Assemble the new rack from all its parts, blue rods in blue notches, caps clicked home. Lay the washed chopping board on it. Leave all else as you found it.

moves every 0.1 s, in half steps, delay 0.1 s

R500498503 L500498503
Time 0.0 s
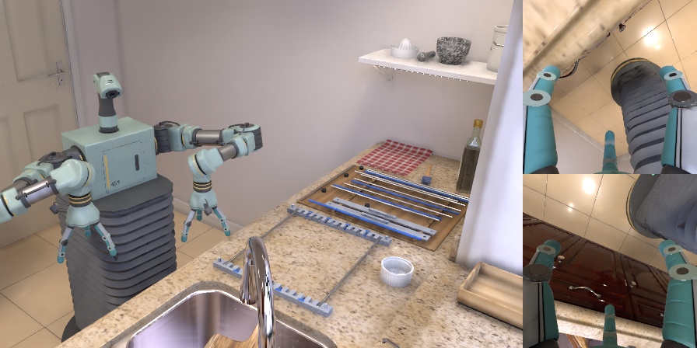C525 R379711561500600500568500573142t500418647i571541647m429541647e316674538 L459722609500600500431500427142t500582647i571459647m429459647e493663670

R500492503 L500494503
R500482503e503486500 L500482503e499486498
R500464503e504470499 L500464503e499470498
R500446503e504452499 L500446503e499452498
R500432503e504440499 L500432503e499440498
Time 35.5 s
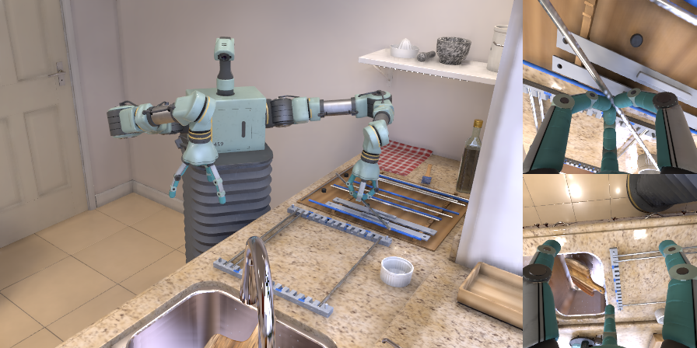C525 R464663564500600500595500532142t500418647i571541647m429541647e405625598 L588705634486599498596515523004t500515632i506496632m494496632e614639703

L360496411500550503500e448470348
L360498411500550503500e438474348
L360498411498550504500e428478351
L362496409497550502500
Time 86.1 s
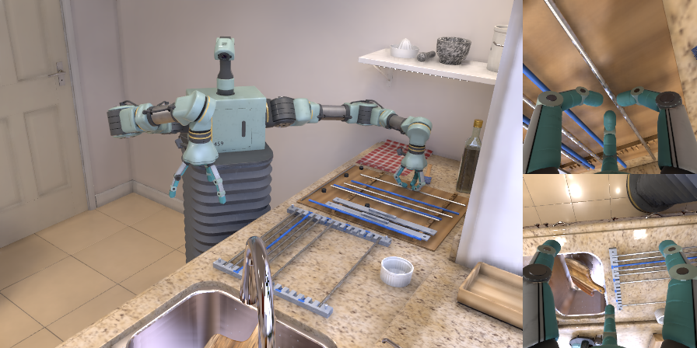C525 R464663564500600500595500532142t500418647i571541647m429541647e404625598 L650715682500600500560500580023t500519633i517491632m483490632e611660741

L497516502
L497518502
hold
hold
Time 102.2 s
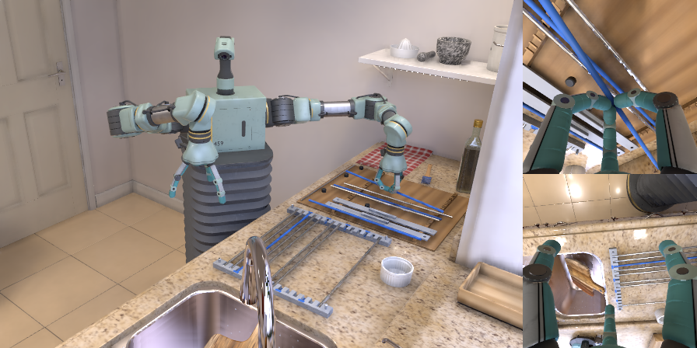C525 R463663564500600500595500532142t500418647i571541647m429541647e404625598 L620705651501600500579499561004t500515632i506497632m494496632e615647722

L374496408499550498500
L374498408499550498500
L374496405500550500500
L374496405500550500500e469464365
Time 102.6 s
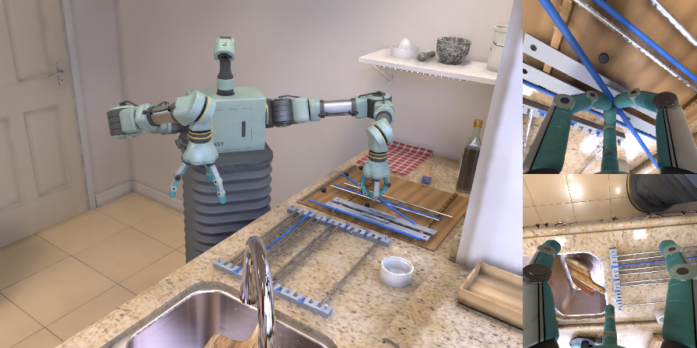C525 R464663564500600500595500532142t500418647i571541647m429541647e405625598 L602705637503600500592498539004t500515632i506497632m494496632e615641706

L374498405500550500500
L375498407499552498500
L375498407499552498500
L375496407499552498500
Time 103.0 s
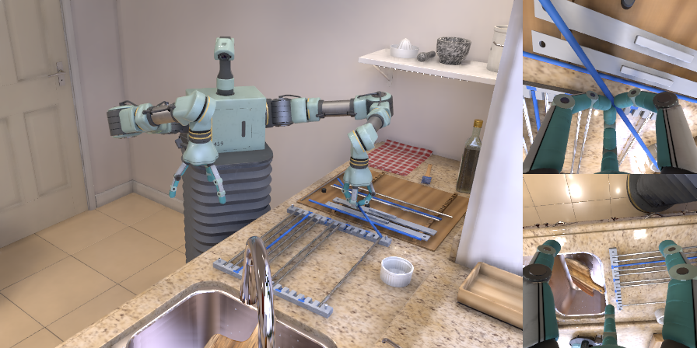C525 R464663564500600500595500532142t500418647i571541647m429541647e404625598 L584705622503600500599497514004t500515632i506497632m494496632e610636686

L375496407499550498500
L374496408499550498500
L375496407499550498500
L374496408500550500500
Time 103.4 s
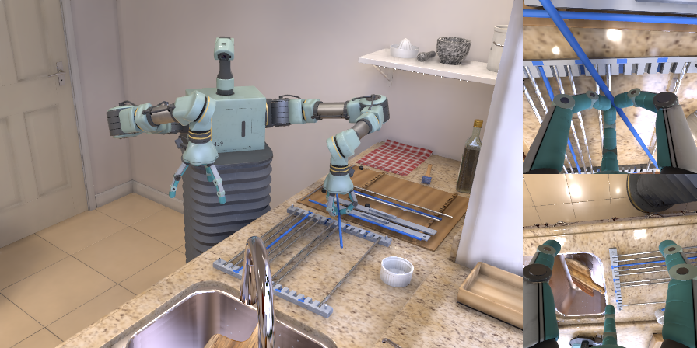C525 R463663564500600500595500532142t500418647i571541647m429541647e404625598 L566705607504600499599496487004t500515632i506497632m494496632e601634667

L375498407500550500500
L375500407499550498500e387496390
L380514410499548498500
L391530417499544498500
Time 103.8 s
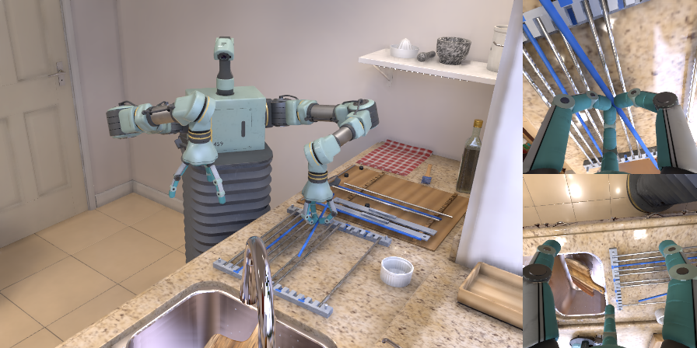C525 R463663564500600500595500532142t500418647i571541647m429541647e404625598 L548705593504600498593496462004t500515632i506497632m494496632e587633649

L419552441499532498500
L450562465499520498500
L479552486
hold
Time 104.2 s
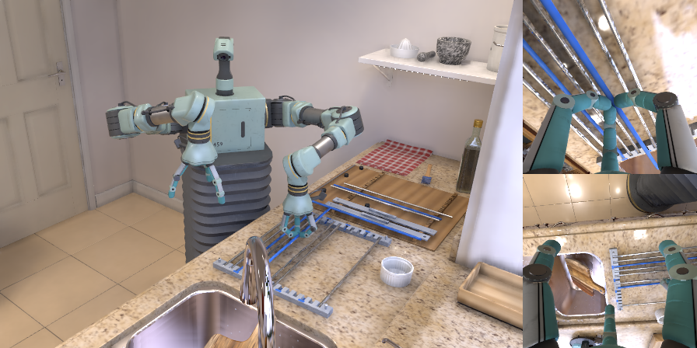C525 R463663564500600500595500532142t500418647i571541647m429541647e404625598 L534712582505600498583495445004t500515632i506497632m494496632e574636638

hold
hold
hold
L500498503
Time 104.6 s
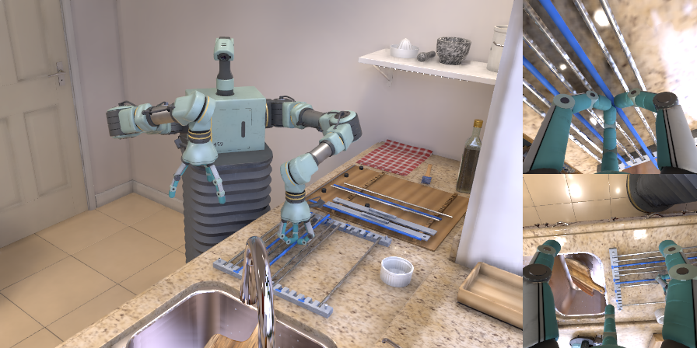C525 R463663564500600500595500532142t500418647i571541647m429541647e404625598 L533716581505600497583494444004t500515632i506497632m494496632e573639636

hold
hold
L501498504
L502498506
hold
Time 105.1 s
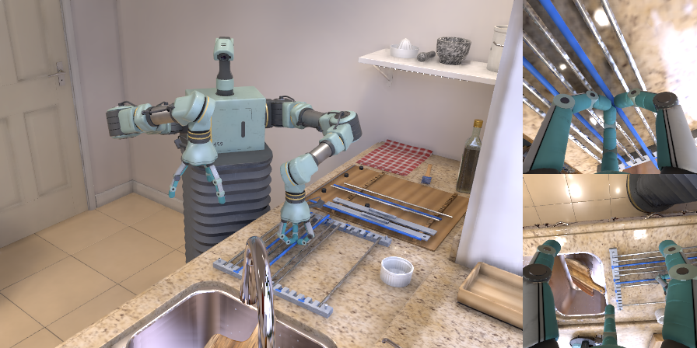C525 R463663564500600500595500532142t500418647i571541647m429541647e404625598 L533716581505600497583494444004t500515632i506497632m494496632e573639636

hold
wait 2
L498506501
L497514500498500501500
L496520501
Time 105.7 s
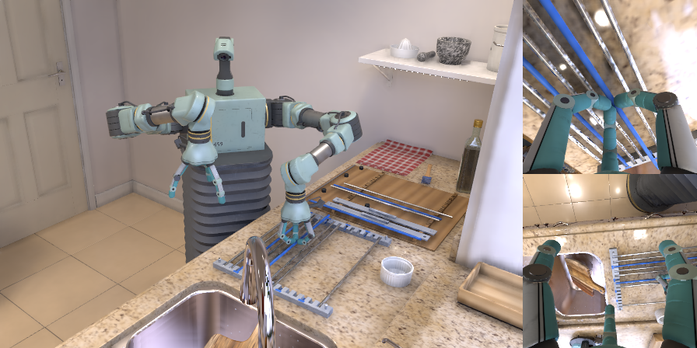C525 R463663564500600500595500532142t500418647i571541647m429541647e404625598 L533716581505600497583494444004t500515632i506497632m494496632e573639637

L498518501
L501512504
L503508508
L503504508
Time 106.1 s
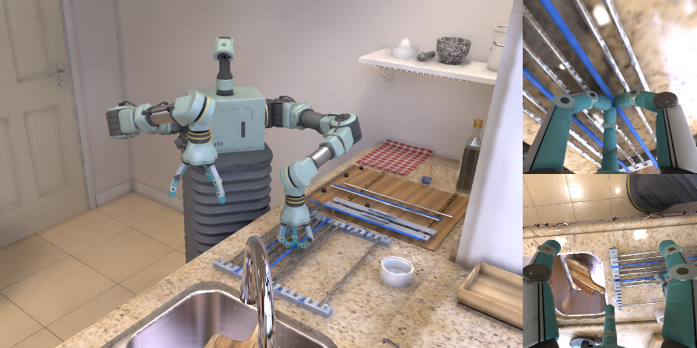C525 R463663564500600500595500532142t500418647i571541647m429541647e404625598 L533719581504600496583495444004t500515632i506497632m494496632e573641636

L502504506502500499500
hold
L500502503503500498500
hold
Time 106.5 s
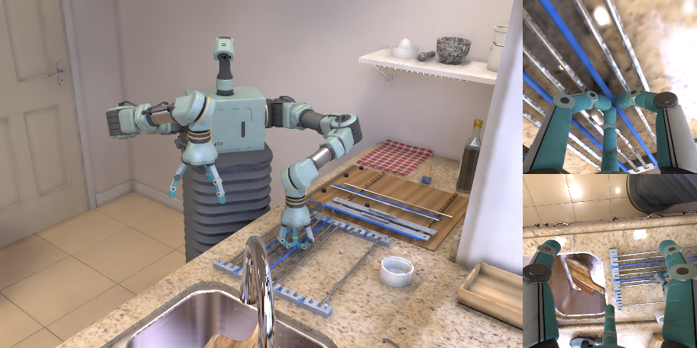C525 R463663564500600500595500532142t500418647i571541647m429541647e404625598 L533720581504600497583495444004t500515632i506497632m494496632e573642636

hold
L500498503t500497499i495503497m504503498
hold
hold
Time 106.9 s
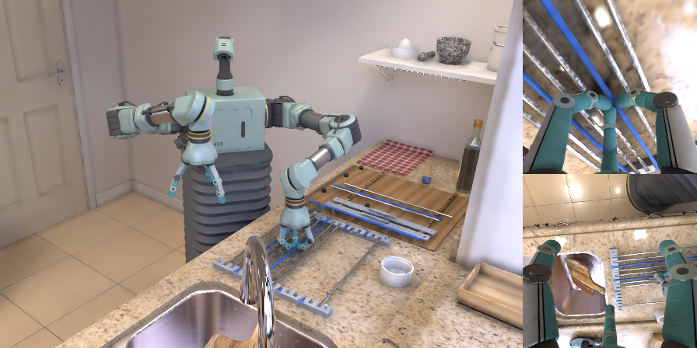C525 R463663564500600500595500532142t500418647i571541647m429541647e404625598 L533721581505600498583495444004t500515632i506497632m494496632e573642636

Lt500497498i497502497m503502497
Lt500500499i502499499m497498499
Lt500503500i509495500m491495500
Lt500504500i510494500m490494501
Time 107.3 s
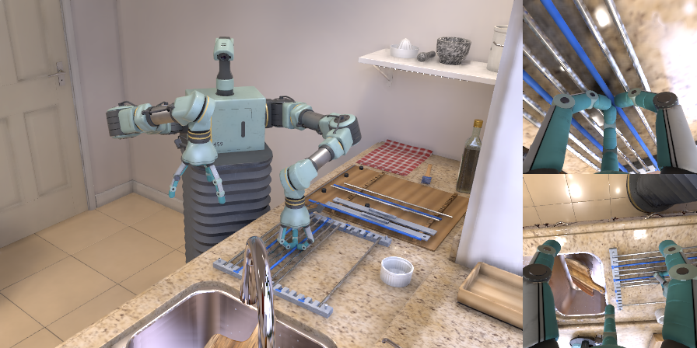C525 R463663564500600500595500532142t500418647i571541647m429541647e404625598 L533721581505600498583495444005t500516633i506496633m494496632e572642636

Li510494500m490494501
Li505497500m492495501
Li503498501m493496501
Li502499501
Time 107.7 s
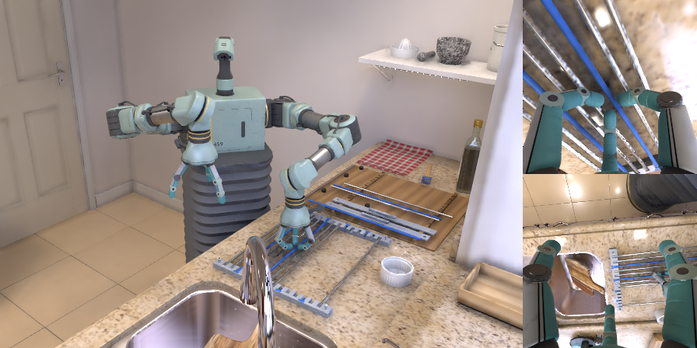C525 R463663564500600500595500532142t500418647i571541647m429541647e404625598 L533720581505600498583495444022t500519633i516491632m484491632e572642636

L500486503
L500462503i502499501m498498502
L501428504
L508394507500498500500i499500500m501500501
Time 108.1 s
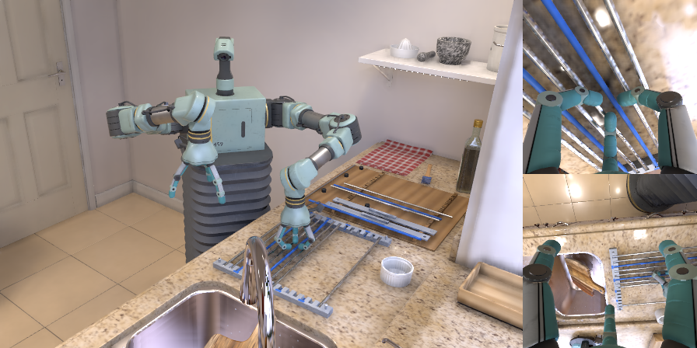C525 R463663564500600500595500532142t500418647i571541647m429541647e404625598 L533719581505600498583495444026t500520633i518490633m480489632e572641636

L526382518500492500500m503502500
L555392536500484500500
L586422555498474501500
L609454570500468503500
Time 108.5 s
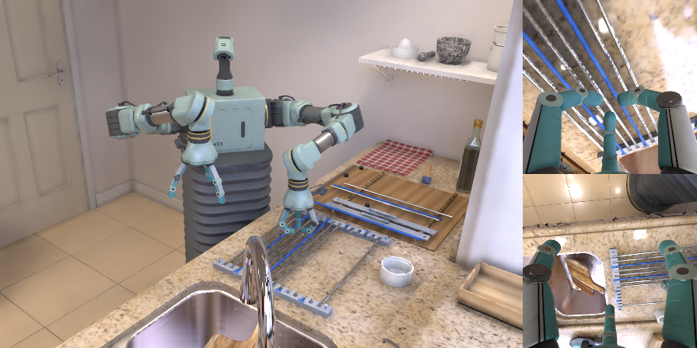C525 R463663564500600500595500532142t500418647i571541647m429541647e404625598 L536704583505600498584494446025t500520633i517490633m482489633e575631640

L623478577500464503500
L627490579501462502500
L629496580501462502500
L627496579501462502500
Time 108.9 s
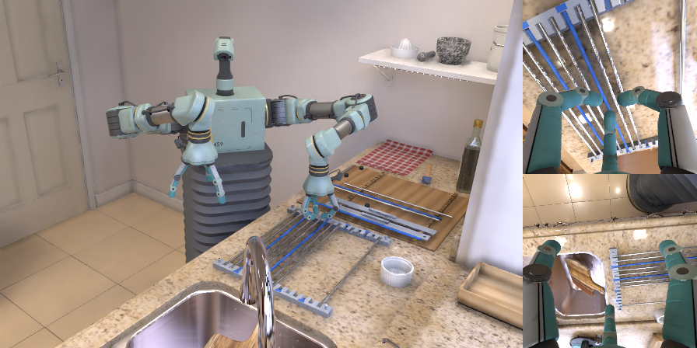C525 R463663564500600500595500532142t500418647i571541647m429541647e404625598 L553699593504600498592495462024t500520633i517490633m483490633e589628653

L628498581501462502500
L628498581500462500500
L628498581500462500500
L628498581500462500500
